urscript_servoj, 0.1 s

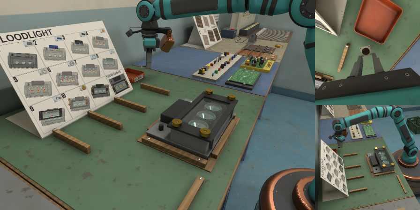R joints -22 24 77 0 80 146, 832 305 84, 0 0 -100, 83 -56 0, 27. Camera 86 911 388, 66 -59 -47, -65 -76 4
servoj([-0.3779, 0.4104, 1.3422, -0.0026, 1.3893, 2.5415])
rq_move(192)

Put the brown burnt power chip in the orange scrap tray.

servoj([-0.3789, 0.5080, 1.1945, -0.0018, 1.4320, 2.6557])
rq_move(197)
